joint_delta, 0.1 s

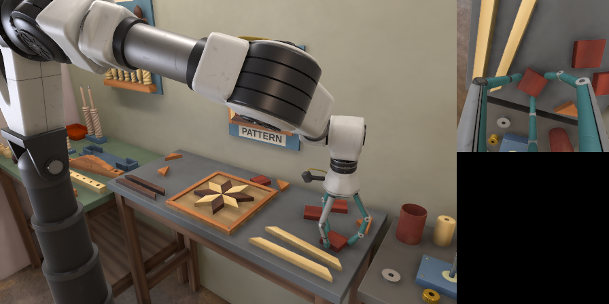R joints 36 77 -65 94 76 -63 29, 431 -575 17, 0 0 -100, 98 -20 0, 58, tips 0 -33 199, 31 17 199, -32 18 199. Torso joints 494. Base. Camera -253 -787 563, 71 58 -40, 62 -78 -4

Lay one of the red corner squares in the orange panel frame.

R504511504516504491503485t500504499i491497499m508496499 B500500500
